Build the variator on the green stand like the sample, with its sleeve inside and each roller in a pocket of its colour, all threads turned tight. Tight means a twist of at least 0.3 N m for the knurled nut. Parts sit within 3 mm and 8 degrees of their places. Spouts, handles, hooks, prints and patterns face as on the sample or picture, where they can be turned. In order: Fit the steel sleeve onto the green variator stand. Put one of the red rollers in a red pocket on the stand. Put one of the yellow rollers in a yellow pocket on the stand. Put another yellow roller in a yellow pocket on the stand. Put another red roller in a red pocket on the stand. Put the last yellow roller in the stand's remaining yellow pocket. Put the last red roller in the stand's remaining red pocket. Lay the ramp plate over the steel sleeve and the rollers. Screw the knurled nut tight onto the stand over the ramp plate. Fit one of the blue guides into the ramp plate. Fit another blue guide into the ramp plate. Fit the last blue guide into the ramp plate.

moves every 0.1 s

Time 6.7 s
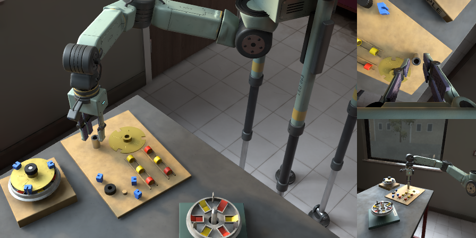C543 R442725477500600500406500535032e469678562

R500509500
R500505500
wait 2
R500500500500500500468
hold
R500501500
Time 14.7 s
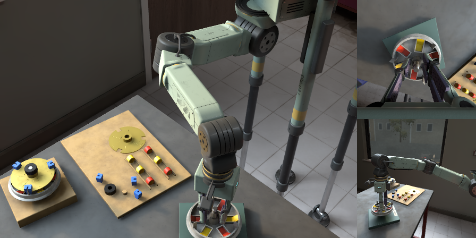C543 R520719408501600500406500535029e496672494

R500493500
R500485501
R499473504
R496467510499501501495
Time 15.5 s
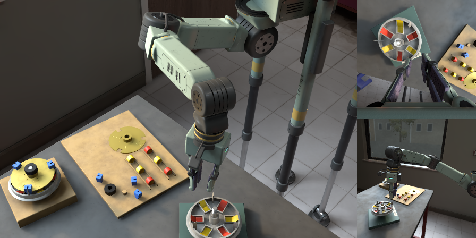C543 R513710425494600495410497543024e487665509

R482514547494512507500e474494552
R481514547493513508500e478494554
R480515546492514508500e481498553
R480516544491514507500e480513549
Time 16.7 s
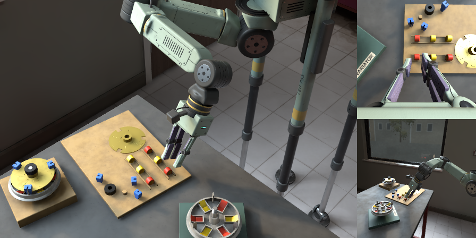C543 R497725456462588473441500581024e471668549

R499501499
hold
hold
hold
R498504499
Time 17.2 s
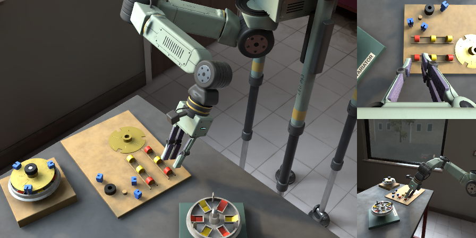C543 R497725455462588473441500581024e471668548

R496508498
R495511497
R495511497
R497508497499500500500
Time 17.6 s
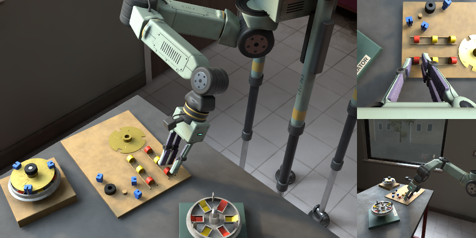C543 R495729454462588473441500581024e471670548

R498505499
R499502500
hold
R500500500500500500476
R500500500
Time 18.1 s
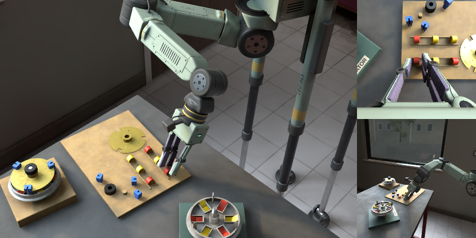C543 R494730454462588472441500581024e471671548

hold
hold
hold
hold
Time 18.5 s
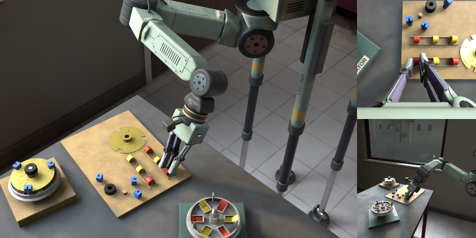C543 R494730454462588472441500581013e471671548

hold
hold
hold
hold
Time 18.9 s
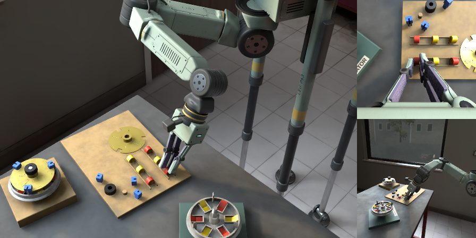C543 R494730454462588472441500581013e471671548

R501493499
R503485496500499500500
R511477486502498499500
R519473475503497498500
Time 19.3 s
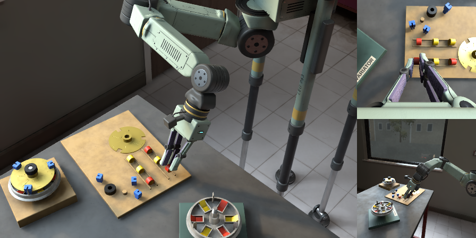C543 R496724451463589472440500580013e472668545

R525472467505496497500
R528473464507494495500
R529474462508492494500
R530476461509490493500
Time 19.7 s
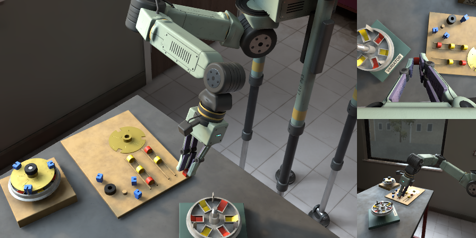C543 R508713437471593479433496574013e478663527

R530480461510489492500
R530486461510489491500
R528498465510489490500
R523510471509489491500
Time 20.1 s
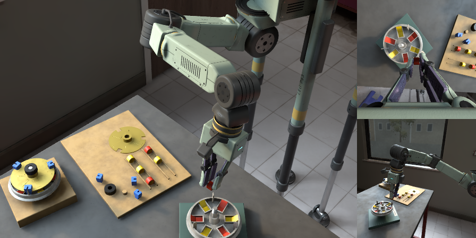C543 R520707421487599491422495562013e489664506

R514516482507490492500
R506516492505492493500
R502511498503494494500
R500507500502496496500
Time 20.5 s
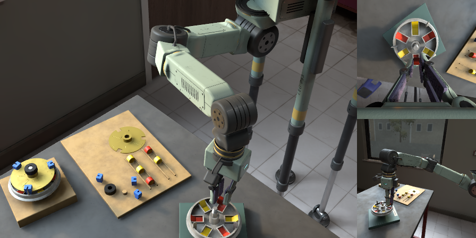C543 R524713416498600498414499552013e492670499

R500503500502498498500
R500502500501499499500
hold
hold
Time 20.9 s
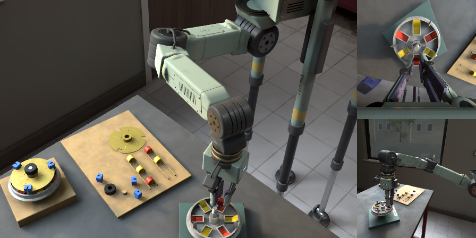C543 R524714416500600500413500550013e492671499

hold
R500505499
R499509499
R499510499
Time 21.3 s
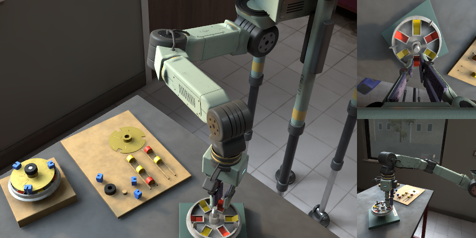C543 R524717416500600500413500550013e492672498

R499507500500500500510
R500504500500500500505
hold
hold
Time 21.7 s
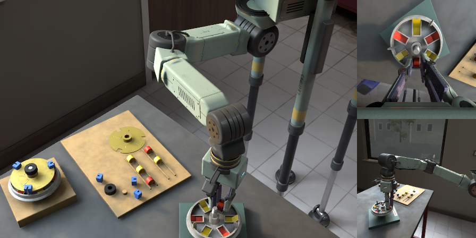C543 R524718416500600500413500550018e492673499

hold
hold
R500493501
R498486502500500500506e501496501
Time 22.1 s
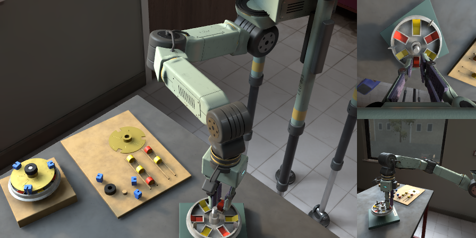C543 R524716416500600500413500550018e492672499

R490480510500501501500e495494509
R479479520499502502500
R470489529498503503500
R466502533497504504500
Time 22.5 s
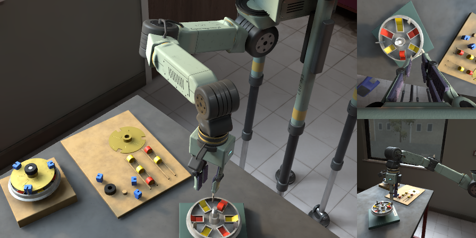C543 R515710425497600498415498553024e487669506

R463510535496506505500
R463512536495507506500
R462512536493509508500
R463512535492511509500
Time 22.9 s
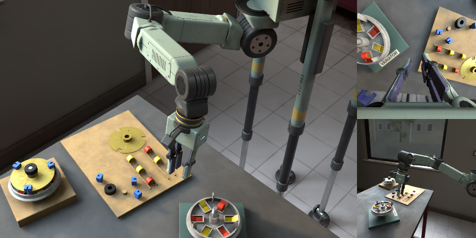C543 R499715440486598489422495562024e476669527

R463513535491512509500
R463513535490511509500e487508553
R467513530490510508500e491509548
R472513524491509507500e495507539
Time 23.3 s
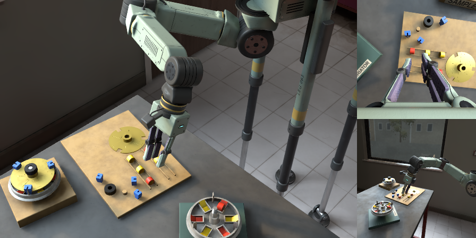C543 R484721453471593478433497574024e470672549

R480510516493508506500e497505528
R486508509493506505500
R492506503495505503500
R496504501497503502500
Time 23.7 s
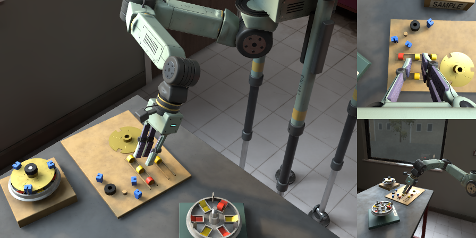C543 R479724457464589473440500580024e469674558

R498503500498502502500
R499502500499501501500
hold
hold
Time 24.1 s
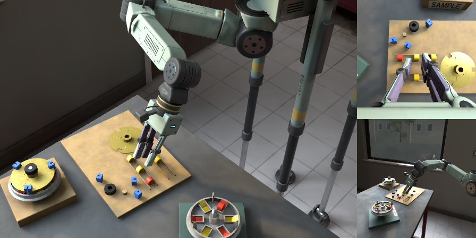C543 R479725457462588472441500581024e469674558

R497504499
R495508498
R494511497
R495511496
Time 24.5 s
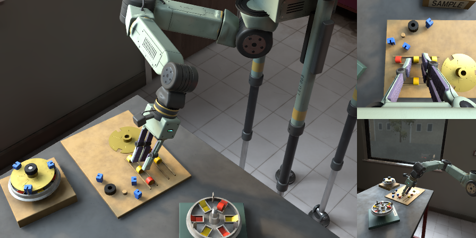C543 R476728456462588472441500581024e469676558

R496508497
R498504498
R499502500
hold
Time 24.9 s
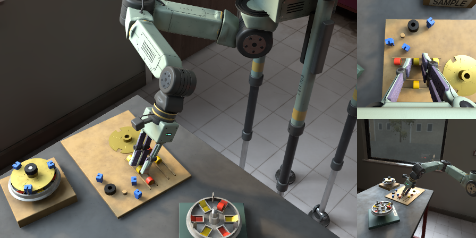C543 R476730455462588472441500581024e469677557

hold
R500500500500500500476
hold
hold
hold
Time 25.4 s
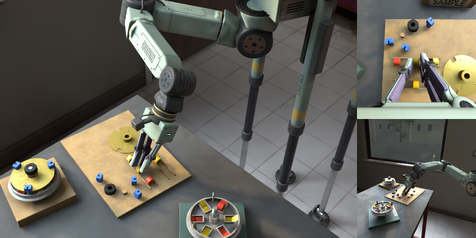C543 R476730455462588472441500581014e469677557

hold
hold
hold
hold
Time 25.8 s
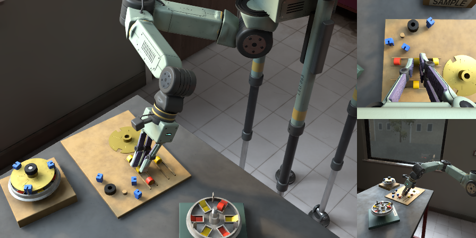C543 R476730455462588472441500581013e469677557

hold
hold
R500493500501500500500
R501484499501499500500
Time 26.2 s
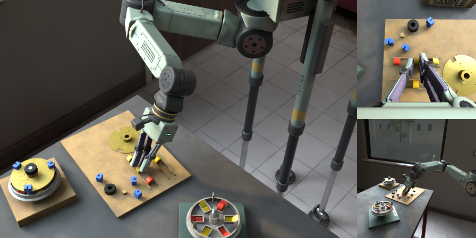C543 R476729455462588473441500581013e469677557

R505472495504494500500
R510463490507489500500
R516460484509486500500
R520462479509484500500
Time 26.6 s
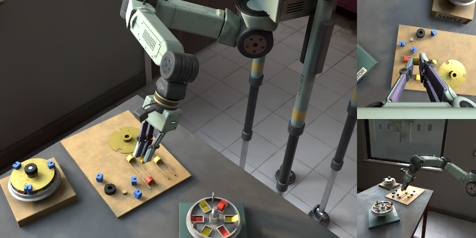C543 R480715451466591475430493572013e471669551

R523466476509483500500
R525468475509483499500
R526470474509483499500
R527472472508483499500
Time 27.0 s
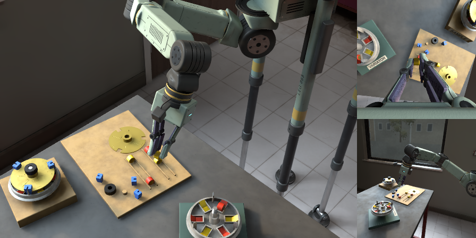C543 R490701441473594480415486550013e476661536

R527475472508483499500
R528477471508482498500
R530481470507482498500
R530488469506482498500
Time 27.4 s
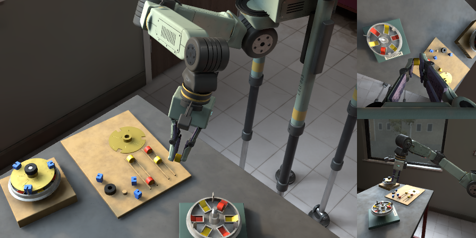C543 R502691429480597486405484525013e485657519

R529503470506482498500
R526518473506482497500
R519532480506482497500
R513539487506482497500e500526482
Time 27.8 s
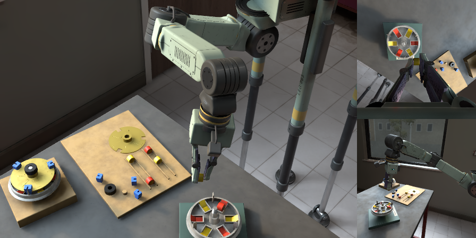C543 R513697418487599491401486497013e491661505

R507539493505482497500
R504533497505482496500
R501523499504482496500
R501515500504482496500
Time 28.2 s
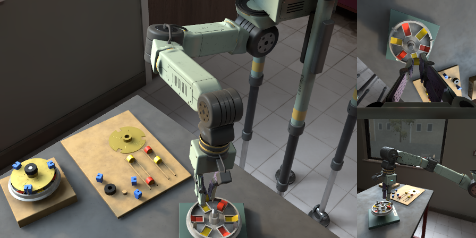C543 R515711416494600496405493471013e490670502

R500509500504483496500
R500506500504485496500
R501503500502490497500
R501502500501496499500
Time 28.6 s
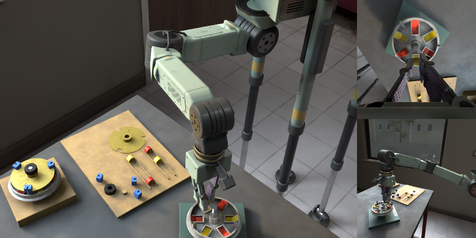C543 R515714416500600500413500451013e490674500

R500500500500499500500
R500500500
hold
hold
R500505500
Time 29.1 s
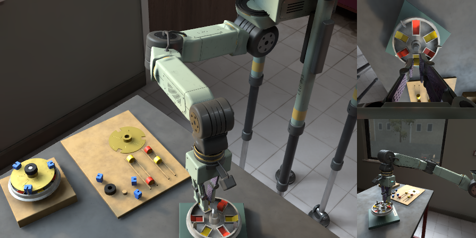C543 R515714416500600500413500450013e490674500

R501509500
R501510500
R500507500500500500510
R500504500500500500505
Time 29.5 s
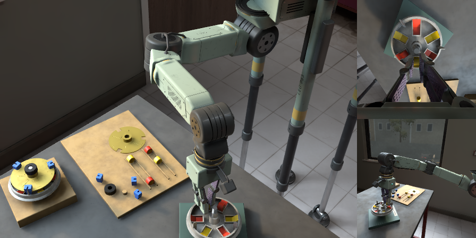C543 R516718416500600500413500450013e489675500

R500502500
hold
hold
hold
R500494500
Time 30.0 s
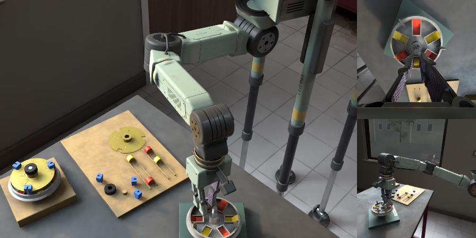C543 R516718416500600500413500450018e489676500

R499486501500499500506
R494480507499496501500
R488479515499492502500
R482486522498488503500
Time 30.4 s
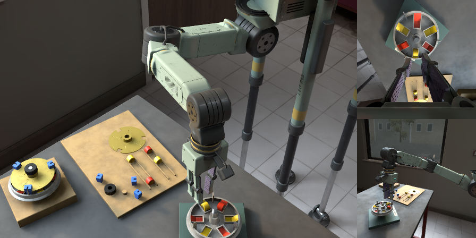C543 R512710420498600498418497443024e488672503

R478495526498484504500
R477502528498482505500
R477506528498481505500
R478508527499482505500
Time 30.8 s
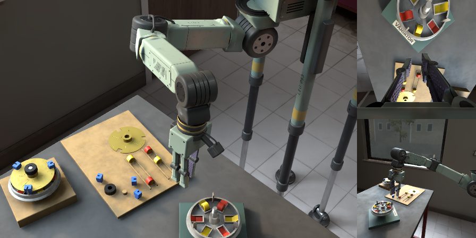C543 R502711431492599493436489424024e479672517

R479508526499482505500
R480507525500482506500e486509529
R479507525500482506500e487509531
R480507525500482506500
